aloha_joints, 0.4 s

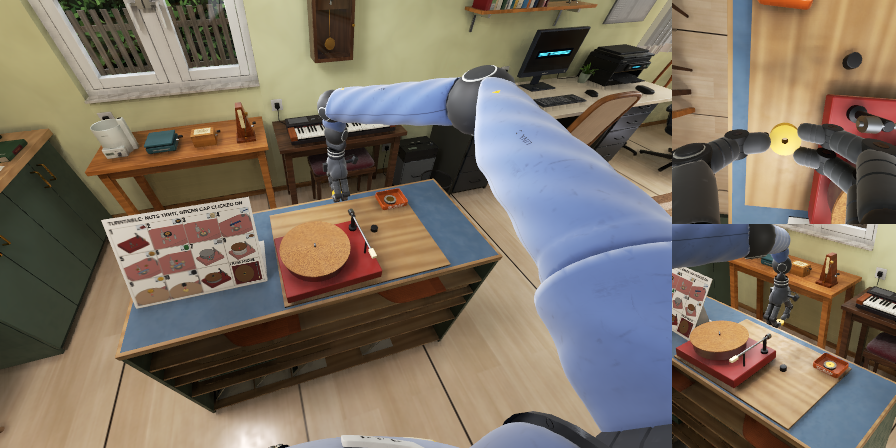R joints 92 15 -113 61 -71 12 -54, 966 -112 990, 1 0 -100, -98 -21 -1, 28, tips 0 -27 158, 15 25 160, -15 22 159. Torso joints 868. Base. Head -7 46. Camera 140 -14 1685, 69 -8 -72, -12 -99 0
[1.605, 0.263, -1.971, 1.063, -1.237, 0.202, -0.947, 0.18, 0.000, -0.027, 0.158, 0.015, 0.025, 0.160, -0.015, 0.022, 0.159, 0.868, 0.000, 0.000, 0.000, -0.118, 0.799]

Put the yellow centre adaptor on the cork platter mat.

[1.691, 0.322, -1.978, 1.358, -1.238, 0.181, -0.734, 0.09, 0.000, -0.024, 0.157, 0.015, 0.022, 0.159, -0.015, 0.022, 0.159, 0.868, 0.000, 0.000, 0.000, -0.118, 0.799]
